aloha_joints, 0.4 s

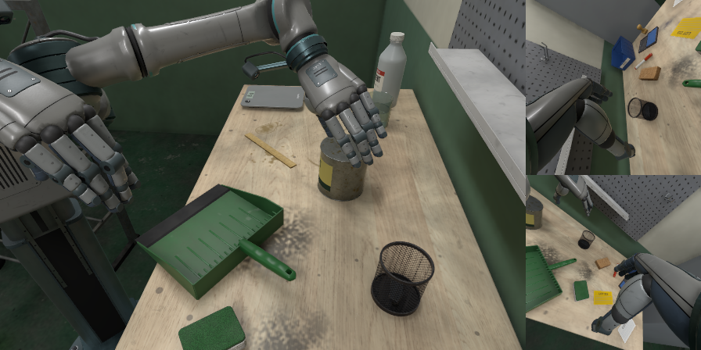R joints 156 1 55 74 -12 -67 35, 493 142 1243, 0 0 -100, 79 61 0, 93, tips 15 -10 122, 21 103 119, 4 105 123, -13 105 119, -28 101 98. L joints 122 -14 -87 93 -104 101 38, 546 495 1162, 28 30 -91, -90 40 -15, 93, tips 15 10 122, 21 -103 119, 4 -105 123, -13 -106 119, -28 -102 98. Torso joints 783. Camera 834 139 1461, -64 44 -63, 59 80 -4
[2.138, -0.243, -1.523, 1.617, -1.807, 1.767, 0.667, 1.00, 0.015, 0.010, 0.122, 0.021, -0.103, 0.119, 0.004, -0.105, 0.123, -0.013, -0.106, 0.119, -0.028, -0.102, 0.098, 2.724, 0.023, 0.964, 1.296, -0.213, -1.161, 0.614, 1.00, 0.015, -0.010, 0.122, 0.021, 0.103, 0.119, 0.004, 0.105, 0.123, -0.013, 0.105, 0.119, -0.028, 0.101, 0.098, 0.783]

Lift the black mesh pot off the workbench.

[2.055, -0.274, -1.428, 1.665, -1.546, 1.683, 0.345, 1.00, 0.015, 0.010, 0.122, 0.021, -0.103, 0.119, 0.004, -0.105, 0.123, -0.013, -0.106, 0.119, -0.028, -0.102, 0.098, 2.725, 0.024, 0.964, 1.298, -0.214, -1.159, 0.614, 1.00, 0.015, -0.010, 0.122, 0.021, 0.103, 0.119, 0.004, 0.105, 0.123, -0.013, 0.105, 0.119, -0.028, 0.101, 0.098, 0.784]
